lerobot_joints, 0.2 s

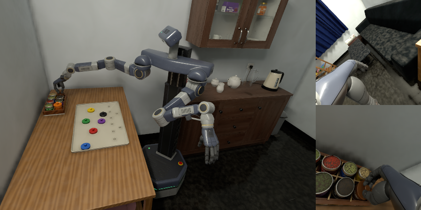R joints 84 89 -101 36 87 -47 18, 373 -814 89, 1 0 -100, 47 -88 0, 9, tips 15 34 124, 24 56 125, 6 58 125, -10 43 56, -22 42 51. L joints -20 61 66 116 -46 -94 -36, 421 415 146, 0 -1 -100, -77 -64 0, 96, tips 15 12 123, 21 -106 124, 4 -106 125, -13 -107 122, -28 -104 102. Torso joints 520. Base. Camera 1164 498 817, -77 -39 -50, -50 86 9
{"right_j1.pos": 84.2, "right_j2.pos": 88.8, "right_j3.pos": -100.7, "right_j4.pos": 36.1, "right_j5.pos": 87.5, "right_j6.pos": -46.6, "right_j7.pos": 18.1, "right_grip.pos": 9, "right_thumb_x.pos": 15.2, "right_thumb_y.pos": 33.7, "right_thumb_z.pos": 124.3, "right_index_x.pos": 23.6, "right_index_y.pos": 56.4, "right_index_z.pos": 125.3, "right_middle_x.pos": 5.6, "right_middle_y.pos": 58.2, "right_middle_z.pos": 125.1, "right_ring_x.pos": -10.0, "right_ring_y.pos": 43.2, "right_ring_z.pos": 56.1, "right_little_x.pos": -21.9, "right_little_y.pos": 42.3, "right_little_z.pos": 51.0, "left_j1.pos": -19.8, "left_j2.pos": 61.0, "left_j3.pos": 65.8, "left_j4.pos": 116.1, "left_j5.pos": -45.8, "left_j6.pos": -94.0, "left_j7.pos": -36.2, "left_grip.pos": 100, "left_thumb_x.pos": 15.0, "left_thumb_y.pos": 12.0, "left_thumb_z.pos": 123.1, "left_index_x.pos": 21.1, "left_index_y.pos": -105.7, "left_index_z.pos": 124.2, "left_middle_x.pos": 4.0, "left_middle_y.pos": -106.2, "left_middle_z.pos": 125.3, "left_ring_x.pos": -12.5, "left_ring_y.pos": -106.9, "left_ring_z.pos": 121.5, "left_little_x.pos": -28.1, "left_little_y.pos": -104.4, "left_little_z.pos": 102.2, "t1.pos": 519.5, "forward.pos": 0.0, "left.pos": 0.0, "turn_left.pos": 0.0}

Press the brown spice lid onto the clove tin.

{"right_j1.pos": 84.0, "right_j2.pos": 88.5, "right_j3.pos": -100.6, "right_j4.pos": 35.4, "right_j5.pos": 87.6, "right_j6.pos": -46.5, "right_j7.pos": 17.6, "right_grip.pos": 7, "right_thumb_x.pos": 15.3, "right_thumb_y.pos": 32.6, "right_thumb_z.pos": 124.3, "right_index_x.pos": 23.7, "right_index_y.pos": 57.4, "right_index_z.pos": 125.3, "right_middle_x.pos": 5.6, "right_middle_y.pos": 59.2, "right_middle_z.pos": 125.0, "right_ring_x.pos": -10.2, "right_ring_y.pos": 42.7, "right_ring_z.pos": 55.7, "right_little_x.pos": -21.2, "right_little_y.pos": 41.4, "right_little_z.pos": 51.7, "left_j1.pos": -19.9, "left_j2.pos": 61.0, "left_j3.pos": 65.8, "left_j4.pos": 116.1, "left_j5.pos": -45.8, "left_j6.pos": -94.0, "left_j7.pos": -36.1, "left_grip.pos": 100, "left_thumb_x.pos": 15.0, "left_thumb_y.pos": 12.0, "left_thumb_z.pos": 123.1, "left_index_x.pos": 21.1, "left_index_y.pos": -105.7, "left_index_z.pos": 124.2, "left_middle_x.pos": 4.0, "left_middle_y.pos": -106.2, "left_middle_z.pos": 125.3, "left_ring_x.pos": -12.5, "left_ring_y.pos": -106.9, "left_ring_z.pos": 121.5, "left_little_x.pos": -28.1, "left_little_y.pos": -104.4, "left_little_z.pos": 102.2, "t1.pos": 519.5, "forward.pos": 0.0, "left.pos": 0.0, "turn_left.pos": 0.0}
